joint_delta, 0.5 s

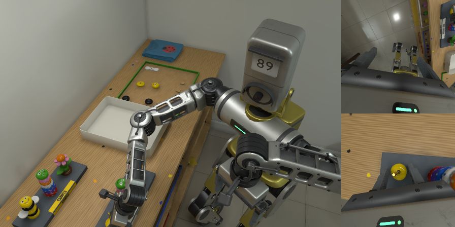R joints 76 19 -90 72 -132 85 98, 591 -144 53, 39 -32 -87, -64 -77 0, 53. L joints 152 40 -120 101 136 -97 52, 358 186 400, 0 0 -100, 0 -100 0, 110. Torso joints 357. Base. Camera 720 382 1069, -44 -58 -69, -80 61 1

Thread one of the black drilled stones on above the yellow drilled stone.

R592529552562565609470500 B500500500
